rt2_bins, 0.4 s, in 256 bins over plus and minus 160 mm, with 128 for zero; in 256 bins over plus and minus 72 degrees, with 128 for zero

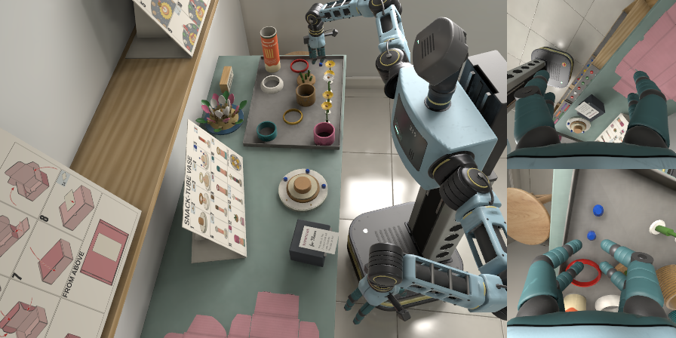R 195 -706 54, 1 0 -100, 3 100 0, 25, tips 19 -20 131, 19 20 131, -19 20 131, -19 -20 131. L 369 428 297, 0 0 -100, 96 28 0, 112, tips 19 66 131, 19 -66 131, -19 -66 131, -19 66 131. Base. Camera 579 726 1362, 0 -58 -81, -97 19 -14

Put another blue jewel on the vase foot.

0 129 128 102 128 128 128 198 128 128 128 128 128 128 128 128 128 128 128 128 128 128 128 128 128 128 0 128 128 128 128 128 128 128 128 128 128 128 128 128 128 128
